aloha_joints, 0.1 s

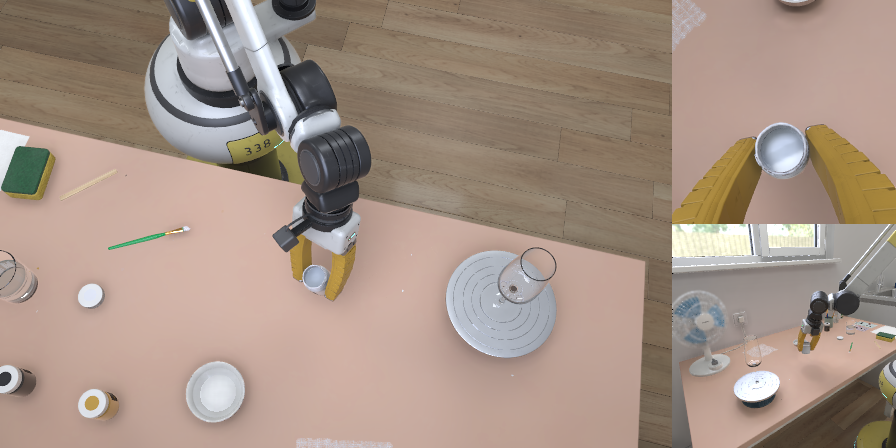R joints 2 16 142 -16 76 -113, 510 -85 93, 23 -27 -93, -91 -40 -11, 40. Torso joints 10. Camera 751 -205 971, -33 21 -92, 54 84 0
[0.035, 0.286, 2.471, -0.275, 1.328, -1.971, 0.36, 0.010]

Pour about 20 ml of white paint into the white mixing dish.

[0.177, 0.324, 2.434, -0.180, 1.310, -2.071, 0.30, 0.010]
